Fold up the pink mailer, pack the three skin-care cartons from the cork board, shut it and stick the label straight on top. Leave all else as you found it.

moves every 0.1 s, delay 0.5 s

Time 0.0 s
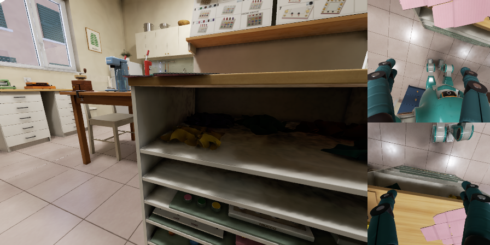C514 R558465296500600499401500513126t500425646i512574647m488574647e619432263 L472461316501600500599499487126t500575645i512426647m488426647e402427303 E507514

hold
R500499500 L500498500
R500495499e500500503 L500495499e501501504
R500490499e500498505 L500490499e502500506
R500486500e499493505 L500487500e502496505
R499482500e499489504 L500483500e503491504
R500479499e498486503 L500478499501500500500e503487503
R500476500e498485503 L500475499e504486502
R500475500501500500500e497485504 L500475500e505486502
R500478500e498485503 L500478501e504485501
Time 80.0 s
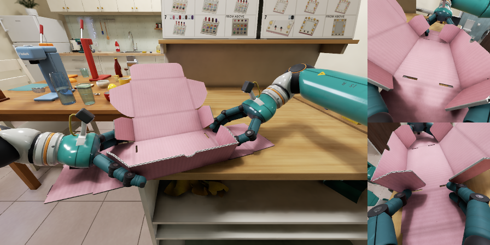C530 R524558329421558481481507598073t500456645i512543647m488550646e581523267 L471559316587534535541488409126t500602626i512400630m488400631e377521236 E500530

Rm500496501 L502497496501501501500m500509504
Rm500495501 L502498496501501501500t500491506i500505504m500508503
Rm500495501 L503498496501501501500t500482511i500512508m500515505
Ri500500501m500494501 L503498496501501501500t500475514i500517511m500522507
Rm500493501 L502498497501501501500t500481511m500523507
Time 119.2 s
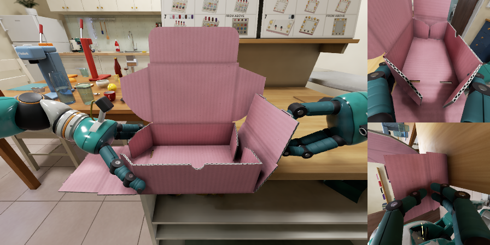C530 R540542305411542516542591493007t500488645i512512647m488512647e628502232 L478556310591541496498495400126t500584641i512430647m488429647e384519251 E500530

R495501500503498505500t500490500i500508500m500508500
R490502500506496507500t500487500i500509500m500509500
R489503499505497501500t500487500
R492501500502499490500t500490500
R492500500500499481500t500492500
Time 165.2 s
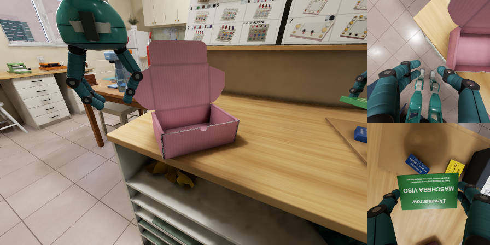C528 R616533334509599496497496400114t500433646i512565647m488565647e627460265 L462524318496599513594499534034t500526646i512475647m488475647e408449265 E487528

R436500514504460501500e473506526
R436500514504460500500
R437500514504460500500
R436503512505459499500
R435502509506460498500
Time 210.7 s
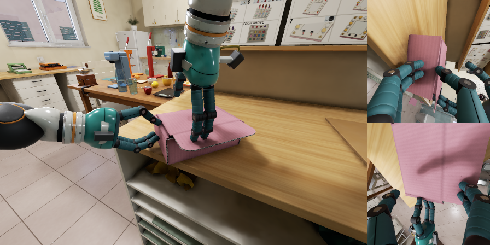C528 R499536322485592537535540415119t500431646i512567647m488567647e580466300 L477549329577534553528406519023t500522646i512482647m488482647e387512240 E487528

R501520500m500503500 Lt500484494
R500517502499500499500 Lt500483494
R499505504495500497500
R498491506492500496500i500499500m500499500 Lt500483494
R496480511491500496500i500496501
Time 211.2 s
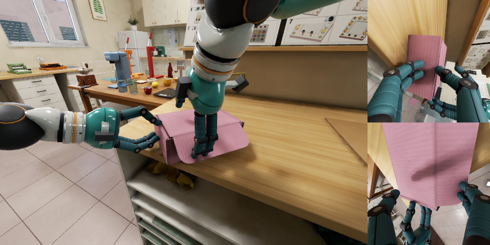C528 R500543320481587545533549419120t500431646i512568647m488567646e582471300 L477549329577534553528406519022t500521646i512482647m488482647e387512240 E487528

R495479513490500496500i500495502m500496501
R493481516491500497500i500493503m500494502e489484502 Lt500483494
R492484519494500498500i500492503m500493503
R491488521497500499500i500490503m500491503
R490493521i500489503m500490503
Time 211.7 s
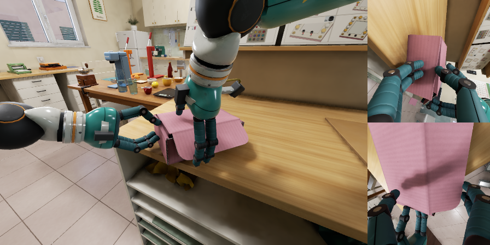C528 R500546320486592537535539415125t500431646i512572645m488573645e580473300 L477549329577534553529406519022t500521646i512482647m488482647e387512240 E487528

R490496521i500489503m500490503
R490497522i500490502m500491502
R490498522i500492502
R491498522m500494501
R491498519502500501500m500496501 Lt500483494
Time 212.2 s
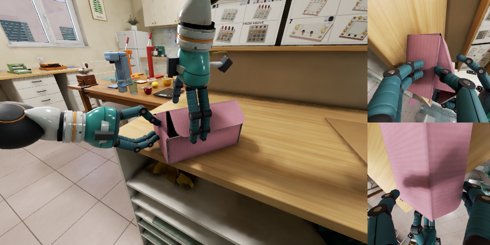C528 R497538327490596525537527411124t500431646i512572646m488572646e575466301 L477549329577534553528406519020t500519646i512482647m488482647e387512240 E487528

R493497516504500502500i500497501m500497501
R495498511504500502500i500498501m500498501
R498499505i500499501m500499501 Lt500483493
R505500489499500500500i500499500m500499500 Lm500501499
R511498475496500498500i500499500m500499500
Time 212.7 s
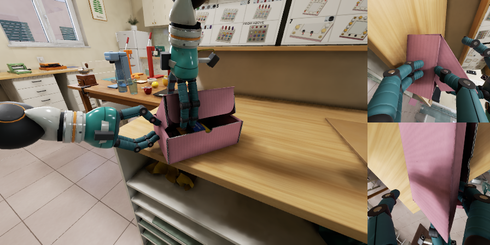C528 R493537337490596525536527411117t500431646i512564647m488565647e570467302 L477549329577534553528406519020t500519646i512482647m488482647e387512240 E487528

R513490469i500501500m500501500
R512480471
R509473475501500501500i500502500m500502500e515479495
R504470480502500501500i500502499m500502499 Lm500500501
R500468488502500501500 Lt500484494
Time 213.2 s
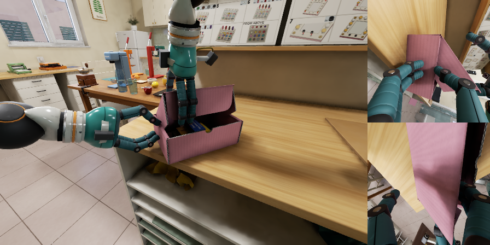C528 R493536337489595528536530412117t500431646i512565648m488565648e570467302 L477549329577534553528406519020t500519645i512482647m488482646e387512240 E487528

R497466496502500501500
R496465500502500501500 Lm500499500
R495467501 Lm500499500
R497479501501500500500
hold
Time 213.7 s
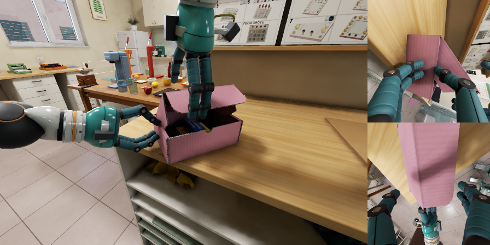C528 R497523323488595529536531412119t500431646i512567647m488567647e577459300 L477549329577534553528406519019t500519645i512482647m488482646e387512240 E487528

hold
hold
Lt500485495
hold
R499501501
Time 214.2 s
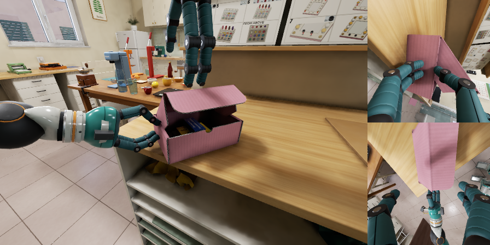C528 R496508323487594532536534413120t500431646i512568647m488568646e577451298 L477549329577534553528406519019t500519645i512482647m488482647e387512240 E487528

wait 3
R502517508500499501500 L499509498
R503531515501498501500
R503528519502499501500 L499509499
R500515518503499501500 Lt500488495
R503519509503500501500e502507500
R506527499502500501500 Lt500489496
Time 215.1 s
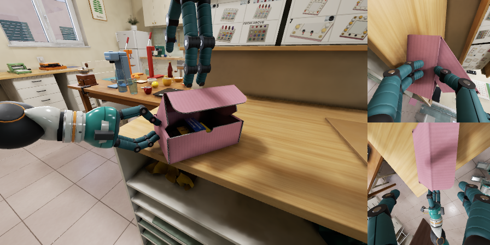C528 R495508323487594532536534413120t500431646i512568647m488568646e577451298 L477549329577534553528406519020t500519645i512482647m488482647e387512240 E487528

R504519499503500501500 Lt500490496
R500508504504500502500 Lt500491497
R497502509504500502500
R496503512504500502500 Lt500492497
R495504512504500502500 Lt500492497
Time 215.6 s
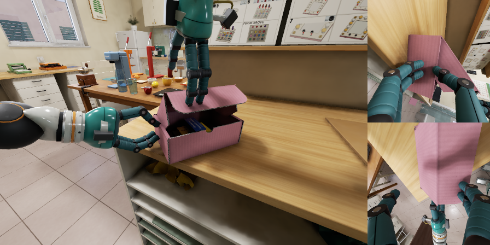C528 R496520330485593535537538415120t500431646i512568647m488568646e579458299 L477549329577534553529406519017t500516645i512482647m488482647e387512240 E487528

R495504511504500502500i500498501m500498501 Lt500493497
R496503511504500502500m500497501
R496503510503500501500m500496502
R498502506502500501500i500495502m500495502 Lt500493498
hold
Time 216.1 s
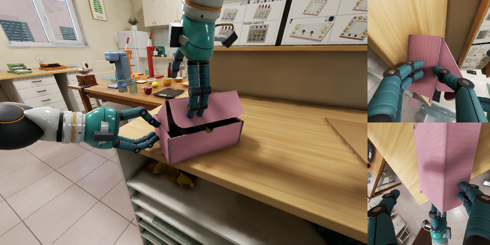C528 R496525332482590541536544418122t500431646i512570646m488570646e580461300 L477549329577534553529406519017t500516645i512482647m488482647e387512240 E487528

Ri500495502m500494502 Lt500493498
Ri500495502
Lt500493498
Ri500495501m500495501
Rm500495501 Lt500494498
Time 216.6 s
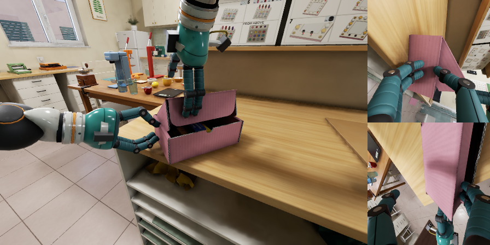C528 R495526337480587545535549420123t500431646i512571646m488571646e579463300 L477549329577535553529406519019t500518645i512482647m488482647e387512240 E487528

R499503502m500495501
R499507502
R500511502
R501513500 Lt500494498
R502513498m500497501
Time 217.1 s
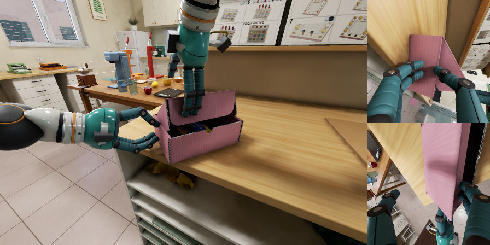C528 R495526337480587545535550420121t500431646i512569647m488569647e579463300 L476550329577535553529406519019t500518645i512482647m488482647e387512240 E487528

R502513496
R502511497i500499500m500498500
R501507499m500499500
Ri500501500
Rm500500501
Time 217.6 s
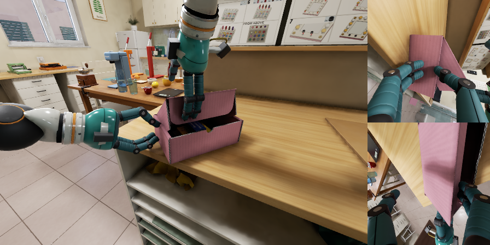C528 R495530337480587545535550420118t500431646i512566647m488567647e579465300 L476550329577535553529406519020t500519645i512482647m488482647e387512240 E487528

Rm500501500
Lt500494499
hold
Ri500500499
R500501500500499500500t500503500i500498500m500498501
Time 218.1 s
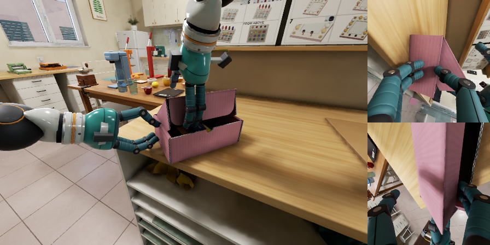C528 R495534335480587546535550420118t500431646i512566647m488566647e579467300 L476550329577535553529406519020t500519645i512482647m488482647e387512240 E487528

R501502500499499499500t500510502i500493502m500492502 Lt500494498
R502503500498499499500t500516503i500488503m500487503
R501503500498500499500t500522502i500482503m500482503
R501503500498500499500t500513501i500488502m500488502
R500503499498500499500t500511501i500489502m500489502
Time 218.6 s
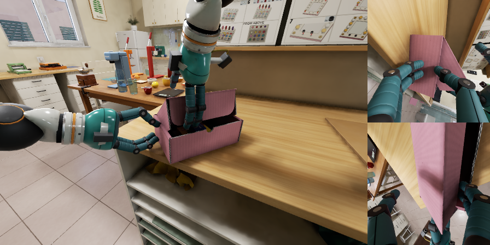C528 R496534335480587546535550420120t500431646i512568647m488568647e579467300 L476550329577535553529406519020t500519646i512482647m488482647e387512240 E487528

R500503499498500499500t500501501i500497501m500496501
R500503499498500499500t500504500i500495501m500494501
R501502499498500500500t500498500i500499500m500499500
R501503499498500500500t500503499i500496500m500496500
R501503499498500499500t500498500i500501500m500499500
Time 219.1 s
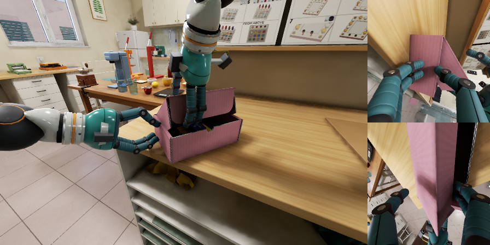C528 R496535334481588543536547419086t500452649i512555649m488555649e579467300 L476550329577535553529406519020t500520646i512482647m488482647e387512240 E487528

R501503499498500499500t500503500i500497501m500496501
R501502500498500499500t500497500i500501500m500501500e498496501
R501502500497500499500t500502500i500496500m500496500
R501502499497500499500t500497500i500501500m500500499
R501502499498500499500t500502500i500497500m500496500
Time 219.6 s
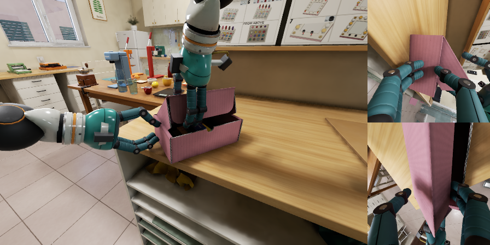C528 R496536333482590540537544418080t500454649i512552650m488552650e579467300 L477550329577535553529406520020t500520646i512482647m488482647e387512240 E487528

R501502499498500499500t500498500i500501500m500501500
R501503498498500499500t500503500i500497500m500497501
R501502498498500499500t500498500i500501500m500501500
R501503499498500499500t500504500i500496501m500495501 Lt500493498
R501503499498500499500
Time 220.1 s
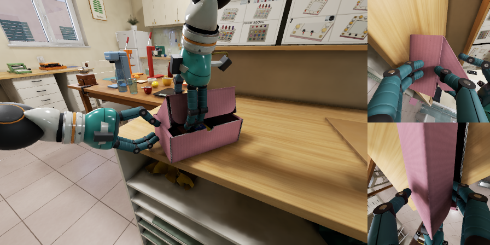C528 R497537332484592535538539416079t500455649i512551650m488551650e578466301 L477549329577535553529406520021t500520646i512482647m488482647e387511240 E487528

R501503498497500499500t500515496i500486497m500486497
R501503498497500499500t500516496i500487497m500487497
R501504498497500498500t500518496
R502505497497500498500t500524495i500488498m500488498
Rt500526495i500488498m500488498
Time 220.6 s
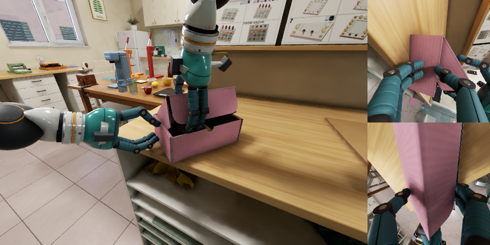C528 R497538331485594532539535415081t500453649i512552650m488552650e578466301 L477550329577535553529406520020t500520646i512482647m488482647e387512240 E487528

hold
Rt500522497
Rt500521497
hold
R502502496499500500500t500511499i500496500m500496500
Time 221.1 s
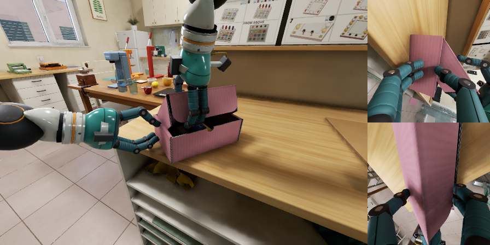C528 R498538331486594530539533414071t500454646i512542648m488543648e577466301 L477550329577535553529406519021t500520646i512482647m488482647e387512240 E487528

R503497498505499502500t500501500i500501500m500501500
R504493498511499504500t500498500i500502500m500502500 Lt500492498
R504489495515499506500t500496500i500504500m500504500
R505487490516499507500t500498500i500501500m500501500
R507486484515500508500t500498500i500501500m500501500
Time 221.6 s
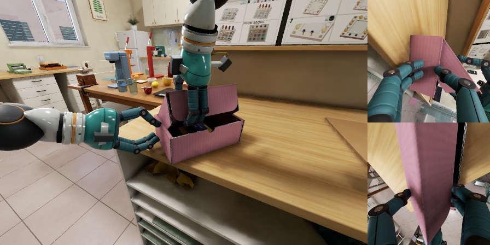C528 R498538331486594531538534414065t500457645i512538647m488538646e577466301 L477550328578535553529406519021t500520646i512482647m488482647e387512240 E487528

R509483480512500507500t500492500i500509500m500509500 L499502500499499501500
R510481478508500504500t500493500i500510500m500511500e513492493 L499496500499497501500
R509479481501500500500i500508500m500509500e508483494 L500492500499496501500
R506478487493500496500m500504500e503477495 L501491501
R503479495487500494500t500503500i500498500m500498500e498475497 L504496502t500504501
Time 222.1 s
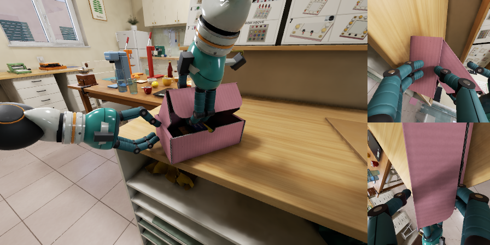C528 R500532328477582553534558426069t500455645i512541647m488541647e585466299 L477549328577535553529406519020t500519646i512482647m488482647e387512240 E487528

R499478504484500493500t500503500 L504500503t500506502
R495482511483500492500t500505500i500496500m500495500 L504505501
R491487516484500493500i500498500m500498500 L502507501t500504501
R493494513488500495500t500512500i500492500m500492500 L500511500
R496498507494500497500t500499500i500499500m500498500 L500511500
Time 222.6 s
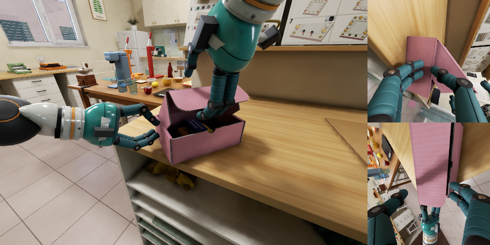C528 R504521319475580555533561428085t500448645i512550647m488550647e591461295 L477547329575536556529407521013t500512644i512482647m488482647e385504243 E487528

Rt500509500i500491500m500490500 L501509499
Rt500496500i500502500m500502500 Lt500497499
Rm500502500 L501506500t500495499
Ri500504500 Lt500493498
Lt500492498
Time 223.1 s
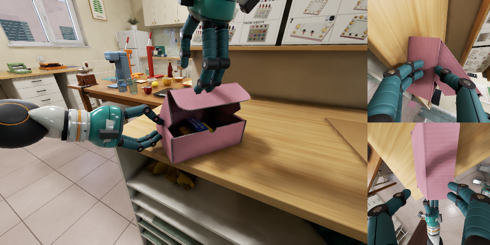C528 R502514324485593533539536415070t500457645i512544647m488544647e585452296 L478549329575536556529407521022t500522646i512482647m488482647e387505244 E487528

Lt500491498
R500502502499500500500t500502500i500498500m500498500 Lt500490498
R499509508496501499500t500505500i500497500m500496500 Lt500489497
R497517514494502497500t500503500m500497500 Lt500488497
R499524507494501497500t500504500i500497500m500497500 Lt500488497
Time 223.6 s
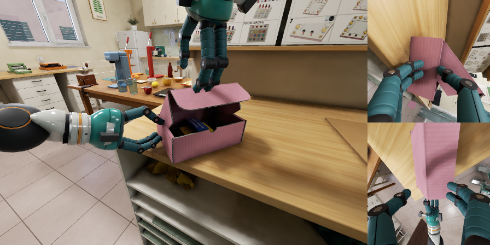C528 R501514324486593533539536415073t500454645i512545647m488544647e584452297 L478550329575535556528406521025t500524646i512482647m488482647e387508243 E487528

R503527496t500512499i500491499m500491499 Lt500488497
R504524494501500501500t500501500i500499500m500499500 L501507499t500487496
R502518499503500502500t500509499i500493499m500492499 Lt500487496
R499514504503500501500t500498500i500499500m500499500e500504500 Lt500487496
R497511507503500501500t500501500i500497500m500497500 Lt500487496
R496508509t500498501 Lt500487496
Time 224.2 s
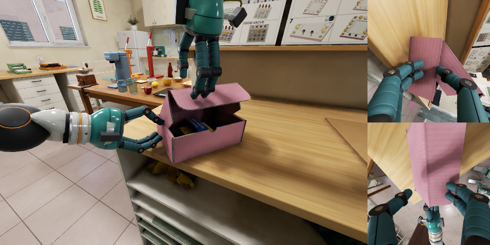C528 R501519328489596527538529412068t500458646i512542647m488542647e580456299 L478550330575535556528406521024t500523646i512482647m488482647e387508243 E487528

R496509509t500501500i500499500m500499500 Lt500487496
R496507510t500505500i500497500m500497500
R497506509t500506499i500496500m500496500
R498505505501500501500t500506499i500495500m500495500
R500506500503500501500 Lt500489497
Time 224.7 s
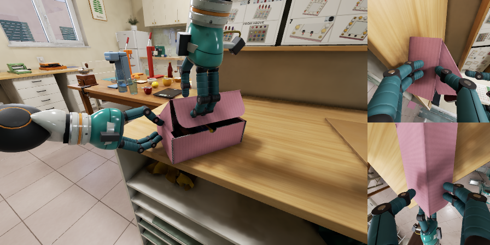C528 R501530327487595529538532413056t500464645i512537646m488537646e581461299 L478550330575534556528406520021t500520646i512482647m488482647e387508243 E487528

R501508498504500502500
R502509497505500502500t500503500i500494500m500495500
R502508498t500503500m500495500 Lt500490497
R502506499t500504500
R501506499m500496499
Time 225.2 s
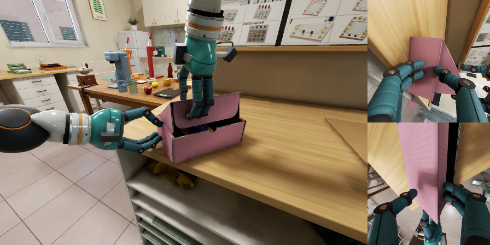C528 R500534330487595530538532413050t500469645i512536646m488536646e579463300 L478550330575534556528406520019t500518645i512482647m488482647e387509243 E487528

R501505499499500500500i500496499
R501504500m500496499
Ri500496499 Lt500491497
Rt500504499
hold
